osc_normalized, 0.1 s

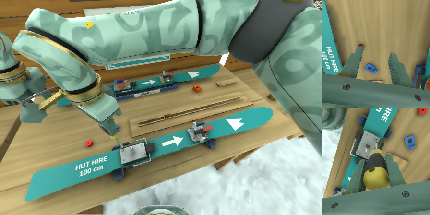R 332 146 222, 0 0 -100, 55 84 0, 33. L 428 391 195, 0 1 -100, 100 2 0, 46. Base. Head 0 49. Camera 154 0 507, 66 0 -75, 0 -100 0

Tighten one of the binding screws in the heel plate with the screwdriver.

[-0.002, -0.002, -0.002, 0.001, -0.001, 0.352, 1.00, 0.000, 0.000, 0.000, 0.000, 0.000, 0.000, 0.16, 0.000, 0.000, 0.000, 0.000, 0.000]
